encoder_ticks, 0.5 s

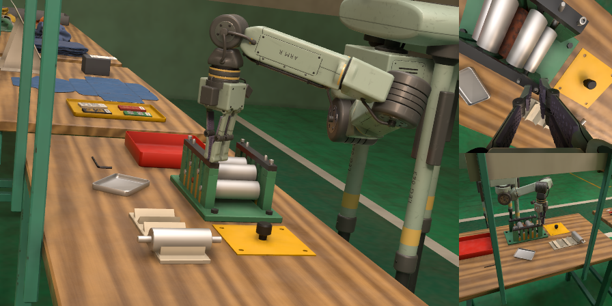R joints -77 106 72 109 69 102 117, 638 147 133, 0 0 -100, -45 89 0, 14. Torso joints 618. Base. Camera 1220 1562 474, -39 -90 -22, -92 37 13
1173,3250,2864,3283,2833,3205,3375,14,618,0,0,2048

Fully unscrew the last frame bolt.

1182,3218,2842,3285,2855,3234,3933,14,618,0,0,2048
